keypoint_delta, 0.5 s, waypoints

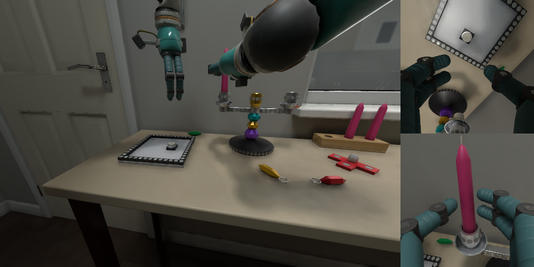R 75 -27 427, -9 10 99, 100 1 9, 23, tips 0 -21 145, 12 20 147, -12 20 146. L -77 27 401, 0 100 0, -34 0 94, 41, tips 0 29 146, 12 -28 146, -12 -28 147. Base. Head 10 20. Camera 201, 0 34 94, 100 0 0

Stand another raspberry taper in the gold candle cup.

R550499465487500498514501500t500493500i500507500m500507500 L500500500499501504502501496t500500500i500499500m500500500 B500500500
